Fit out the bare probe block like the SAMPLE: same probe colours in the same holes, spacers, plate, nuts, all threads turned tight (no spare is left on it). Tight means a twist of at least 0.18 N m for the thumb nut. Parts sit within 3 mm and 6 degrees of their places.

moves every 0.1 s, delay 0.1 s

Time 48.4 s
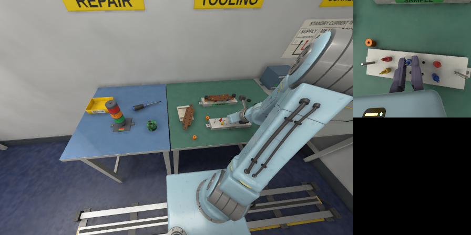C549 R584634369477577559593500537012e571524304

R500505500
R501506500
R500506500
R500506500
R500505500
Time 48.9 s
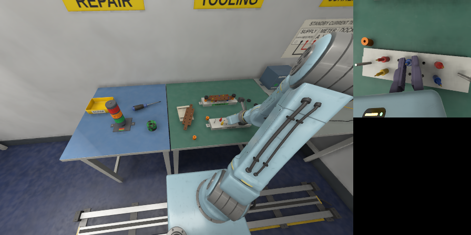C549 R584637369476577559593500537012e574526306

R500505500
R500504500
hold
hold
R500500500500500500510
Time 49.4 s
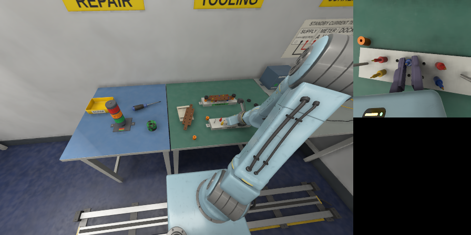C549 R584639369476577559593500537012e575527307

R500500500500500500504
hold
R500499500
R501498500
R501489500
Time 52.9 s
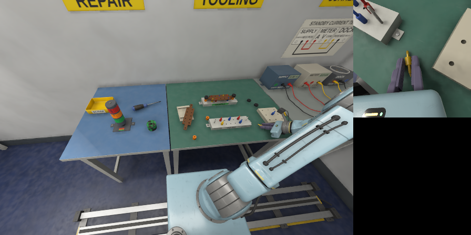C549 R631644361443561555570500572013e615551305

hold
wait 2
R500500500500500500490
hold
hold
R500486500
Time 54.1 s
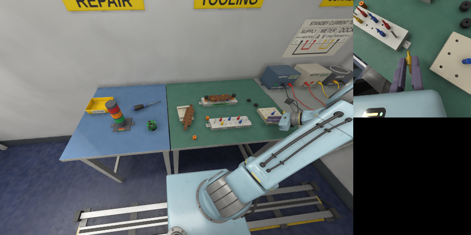C549 R630626360443564551566500575012e607542303

R484488504491475487500
R483496503492473484500
R483501503494473484500
R483501503495473483500
R483501502496473482500
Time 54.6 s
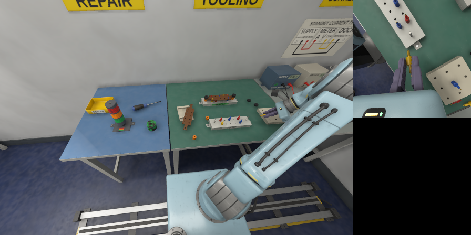C549 R622621362448584513524499597012e597537308

R483501502498473482500
R484501503500473483500
R484500503502473483500
R484500502504473483500
R483500502506473483500
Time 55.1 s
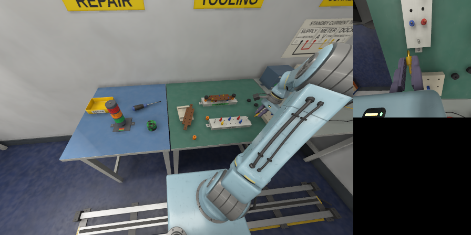C549 R613622363477597494472500596012e584531310

R484500503508474484500
R483500503509473485500
R484500503510473486500
R484500503512473487500
R483500503514473488500
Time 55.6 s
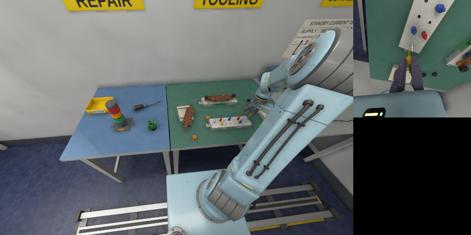C549 R604622365506600507428500570012e571524303

R483499503515473489500
R485499503515474492500
R485499502515475494500
R488500502512480496500
R491500502509485497500
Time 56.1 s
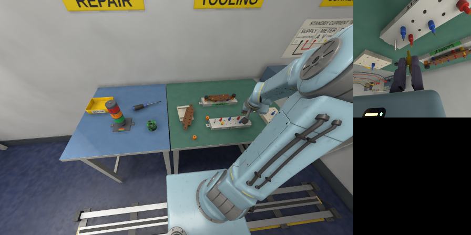C549 R595621366511592538404500528012e565520292

R493500502508488499500
R493500501508489499500
R494500501507489499500
R493503501507488500500
R493505501508488500500
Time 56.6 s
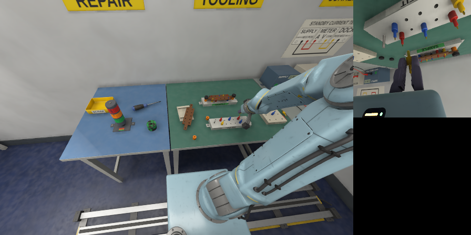C549 R591622367503585552400500505012e572520286

R493506501509488500500
R494509502507489500500
R496517501504493501500
R498520501
R499512500
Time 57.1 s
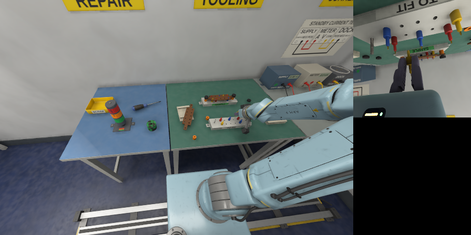C549 R588628367492579561401500487012e592527280

hold
R500500499
hold
R500501500
R500503501
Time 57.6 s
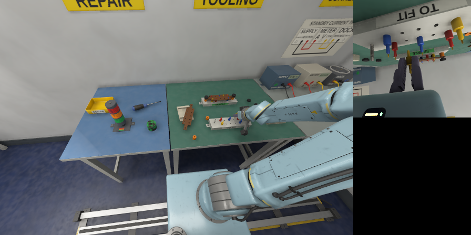C549 R588630367492579561401500488012e596529282

R501505501
R501506500
R500506500
R500505500
R500505500
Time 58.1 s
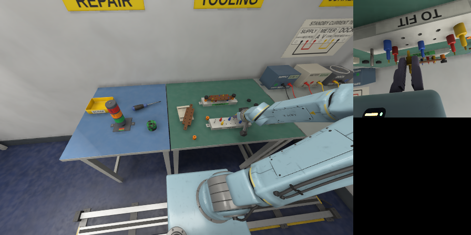C549 R588633367492579561401500488012e598530283

R500506500
R500506500
R500505500
R500505500
R500506500
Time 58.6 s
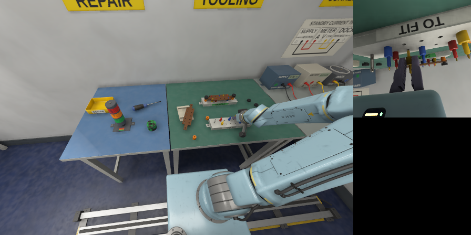C549 R588636367492579561401500488012e600532285

R500506500
R500506500
R500506500
R500505500
R500503500
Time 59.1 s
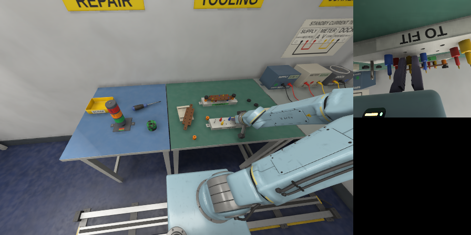C549 R588639367492579561401500488012e603534287

hold
R500501500
hold
R500501500500500500510
R500501500500500500504
hold
R501500500
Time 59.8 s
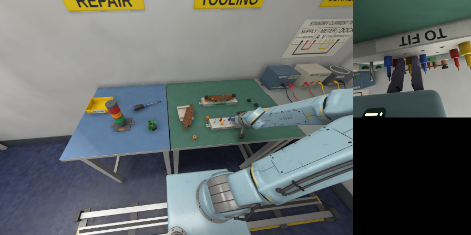C549 R588639367492579561401500487015e604535287

R500498500
R499487500
R499473500
R500468500
R500472500
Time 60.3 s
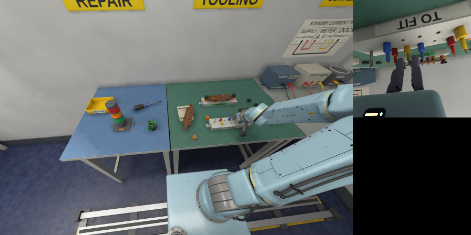C549 R588631367493579561401500488016e599531284

R500483500
R500494500
R500499501
hold
hold
B500496500
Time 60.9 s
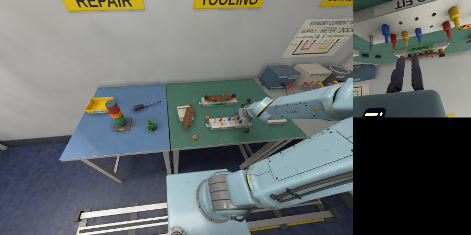C549 R588625367492579561401500488016e592526279

B500488500
B500478500
B500469500
B501461500
B501453500
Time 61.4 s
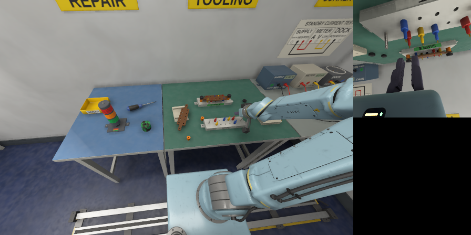C549 R588625367493579561401500488016e592526280

B500447500
B500442499
B500438499
B500435500
B500433500
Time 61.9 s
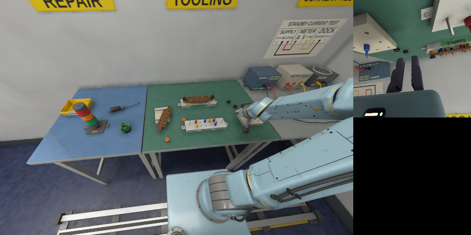C549 R588625367492579561401500488016e588526279

B501434500
B501436500
B500439500
B500443499
B500449499
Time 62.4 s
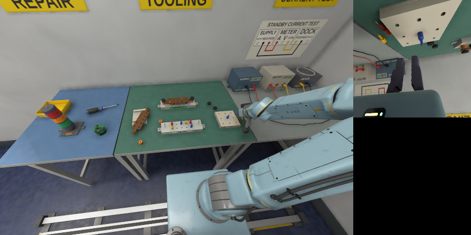C549 R588625367492579561401500488016e591526279

B500455500
B501463500
B501472500
B500481500
B499490500
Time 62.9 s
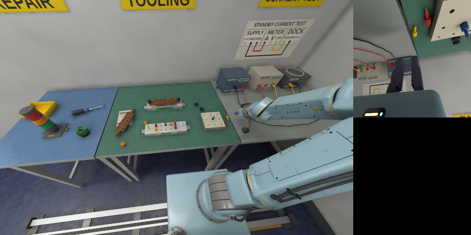C549 R588625367492579561401500488016e591526279

hold
hold
hold
hold
hold
R493501491499497500500
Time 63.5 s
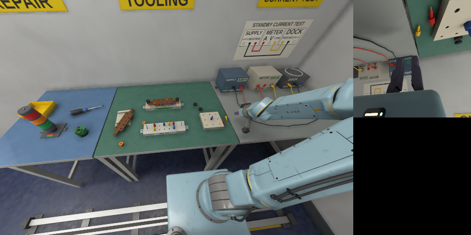C549 R588625367492579561401500488016e592526279

R486503481498493500500
R482504475498491499500
R481504474498491499500
R484503477498492499500
R488503482498493500500
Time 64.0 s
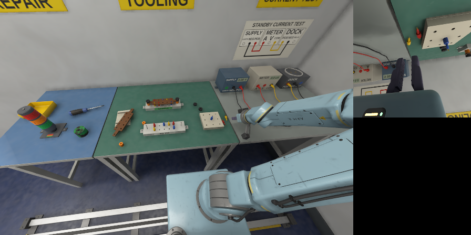C549 R580627356486581557403501475016e591525271

R493502491
hold
R500500500
hold
R500502501
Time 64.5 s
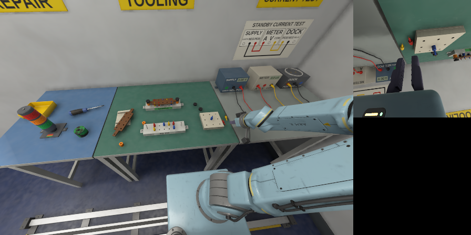C549 R578627353483582555405500470016e591525270

R499512507
R498522512
R497525514
R498523512500501500500
R499515508
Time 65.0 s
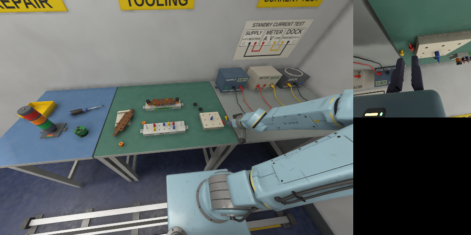C549 R577636357483582555405500470016e599531282

hold
hold
hold
hold
R499502501
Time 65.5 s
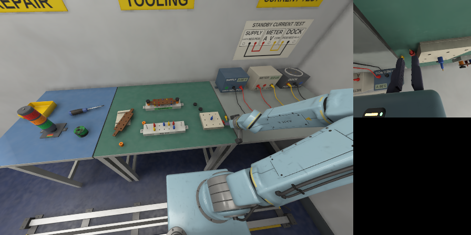C549 R576639359483582555404500471016e600532284

R499504502
R499505503
R499504503
R499504503
R499505503
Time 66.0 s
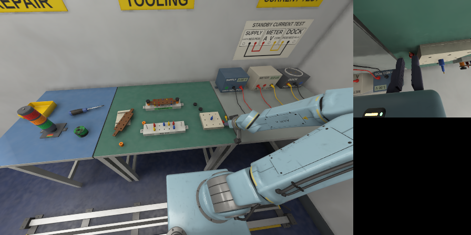C549 R576641360483582555404500471016e601533287

R499505504
R499504504
R499504503
R499505502
R499505502
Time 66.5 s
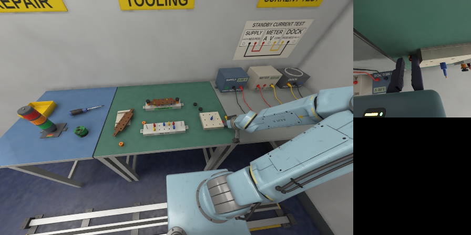C549 R575644362483582555404500471016e603535291

hold
hold
R500500500500500500484
hold
hold
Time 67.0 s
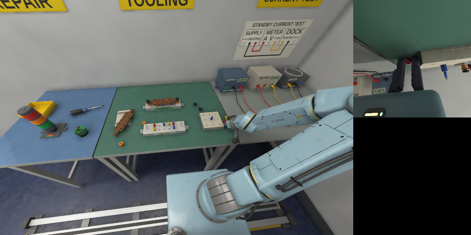C549 R575645362483582555404500471006e603536292

hold
hold
hold
R501485500
R502470501
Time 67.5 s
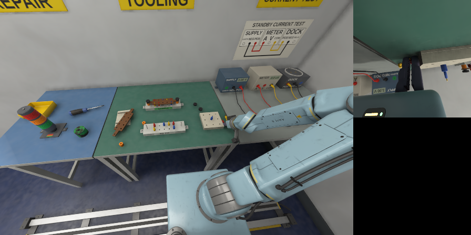C549 R575644362483582555404500471005e603536292

R501457500
R500453501499498500500
R492454498495492498500
R482461497492484497500e454480487
R472478495489478495500e464487502
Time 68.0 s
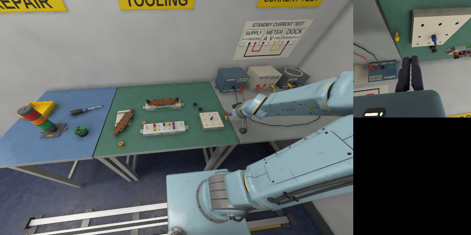C549 R572619362480586547408501460005e580521277

R466493493487473493500
R463500492486471490500
R464501492487472489500
R464500493488472488500
R465500493490472487500
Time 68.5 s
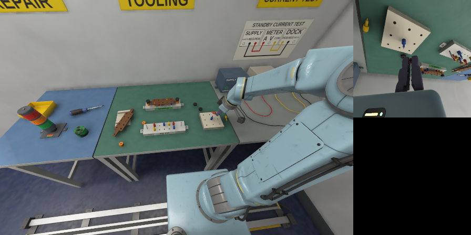C549 R553617358481597514441500419005e568519285

R465500492492472486500
R466501493494472485500
R465501494495472484500
R465500494496472484500
R466500495499472484500
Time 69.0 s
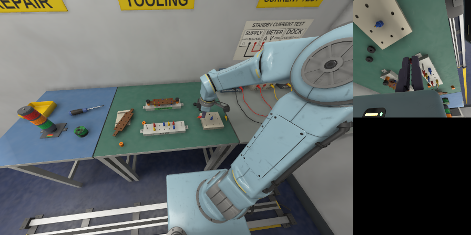C549 R536618354505600500485500401005e563519293

R466500495501472484500
R465500495502471483500
R465499495504471484500e482505518
R465500496506472485500
R465500496507472485500
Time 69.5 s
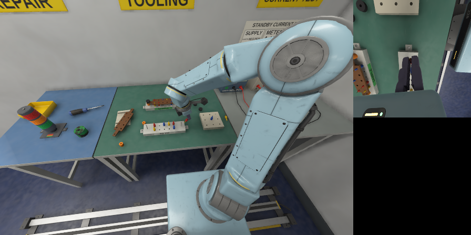C549 R517617351532594514539500408005e553521302

R464500496509472486500
R464499497511472487500
R464499497512472489500
R464500497512472490500
R464500497514472491500e476505506
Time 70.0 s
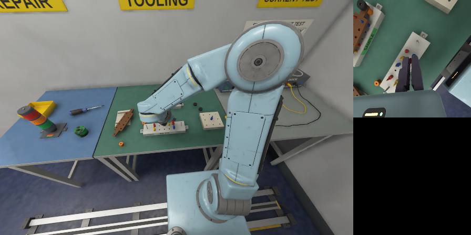C549 R498617349537578550580501441005e539523307

R463500498515472492500e477506506
R465505498515473494500e476508508
R469511498513476496500e475510512
R481518498508485498500e477513517
R493522499
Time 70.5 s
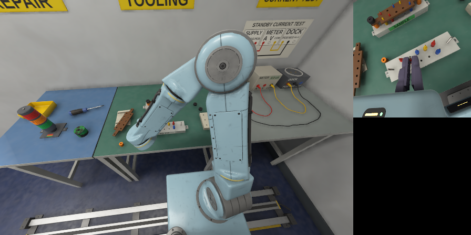C549 R480620348513558580599500484005e526527312

R499515500
R500505500500500500500
R501500500
hold
hold
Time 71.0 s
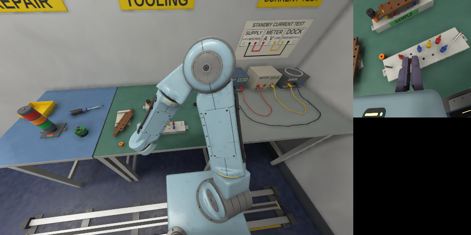C549 R479626348511557581599500486005e521531317

hold
R500501500
R500503501
R500505502
R500506502
R500506502
R500506502
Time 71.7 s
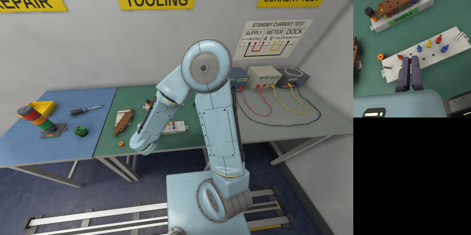C549 R479627348512557581599500486005e519532318

R500505501
R499505500
R500506500
R500506501
R500506500
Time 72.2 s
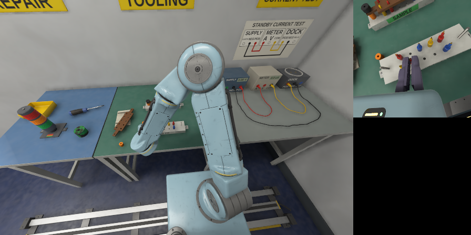C549 R479630349512557581599500486005e517534321

R500506500
R500505500
R500505500
R500506500
R500505500
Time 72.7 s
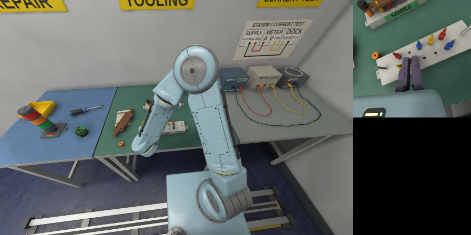C549 R479633349512557581599500486005e515536323

R500500500
hold
hold
hold
hold
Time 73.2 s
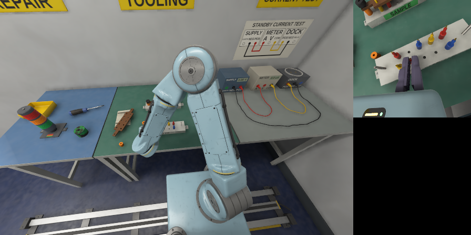C549 R479634349512557581599500486005e515536323

hold
R500500500500500500510
R499500500500500500508
hold
R500500500
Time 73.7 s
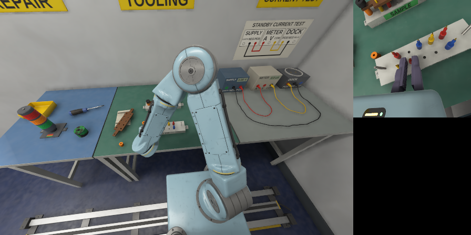C549 R479634349511557581599500486014e515536323

hold
R502499500
R503498499
R502489499
R498477498500499500503
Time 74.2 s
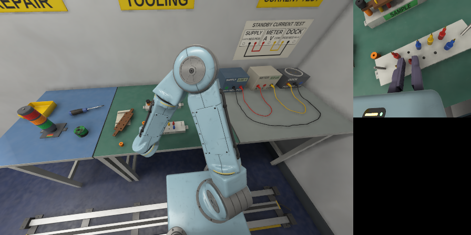C549 R479634349511557581599500486014e515536323

R489476492498494501500
R477486485496487501504
R471495481495484500500
R469499479494484500503e499500499
R468501479494483500500e498502503
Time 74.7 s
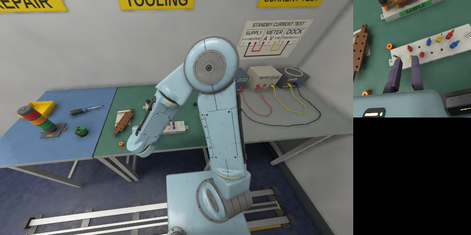C549 R471625343499561579600500502021e521529314

R468502479494483499503e496503503
R469502478495483499500e495504503
R469502479495483499503
R469502480494484498500
R469502479494484498503
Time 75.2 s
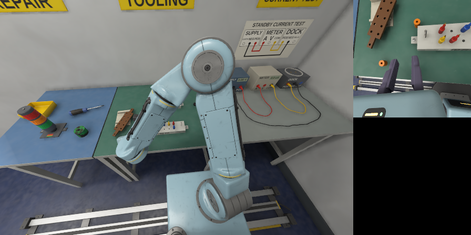C549 R453626330475570567593500536029e518531316

R472502481495485498500
R475501483496486498500
R480501486497489498500
R486501490498492499500e495506506
R492500495499496500500
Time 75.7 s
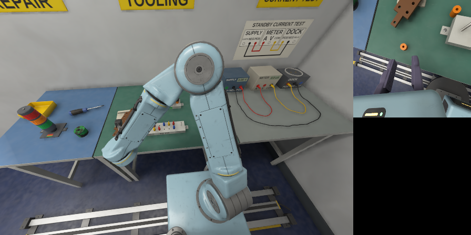C549 R440627321463576554583499556032e514534318

hold
hold
hold
R496509505
R492518510
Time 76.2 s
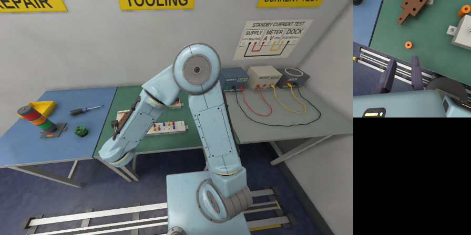C549 R438627320462576552580500559032e514535319

R490525514
R490525514
R491523513
R492519511e489518515
R494515508
